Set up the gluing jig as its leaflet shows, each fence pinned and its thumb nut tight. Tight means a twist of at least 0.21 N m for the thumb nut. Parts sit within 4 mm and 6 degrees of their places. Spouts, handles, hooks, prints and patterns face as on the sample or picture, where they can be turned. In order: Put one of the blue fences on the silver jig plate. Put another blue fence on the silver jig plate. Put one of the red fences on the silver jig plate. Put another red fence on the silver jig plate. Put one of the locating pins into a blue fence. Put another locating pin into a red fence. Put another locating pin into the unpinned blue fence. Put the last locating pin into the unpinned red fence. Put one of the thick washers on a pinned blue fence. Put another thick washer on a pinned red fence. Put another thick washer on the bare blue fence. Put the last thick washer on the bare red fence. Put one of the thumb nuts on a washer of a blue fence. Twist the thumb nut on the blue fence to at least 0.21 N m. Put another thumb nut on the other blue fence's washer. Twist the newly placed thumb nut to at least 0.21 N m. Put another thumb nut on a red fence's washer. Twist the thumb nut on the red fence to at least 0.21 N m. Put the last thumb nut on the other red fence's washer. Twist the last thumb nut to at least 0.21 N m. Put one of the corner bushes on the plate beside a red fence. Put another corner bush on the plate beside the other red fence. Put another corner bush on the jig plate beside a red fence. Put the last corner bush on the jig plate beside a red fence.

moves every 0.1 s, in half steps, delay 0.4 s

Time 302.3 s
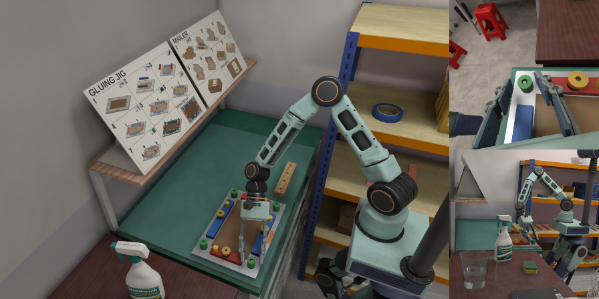C538 R517736405491567426401500513049e576619471

R509432546
R509430561
R508436564
R505454548
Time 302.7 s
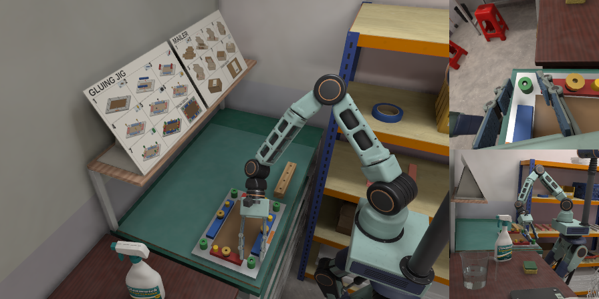C538 R517732406491567426401500513050e578616469

R505472531
R502488514
hold
hold
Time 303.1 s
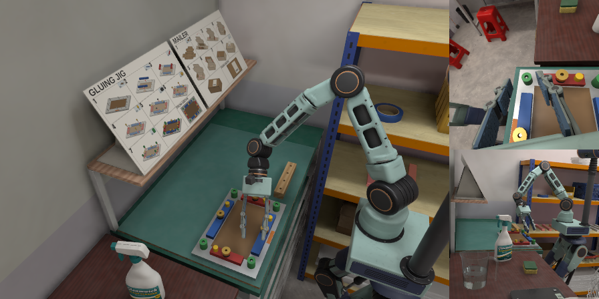C538 R519718418490567427401500513050e588608465

R500500500
hold
hold
hold
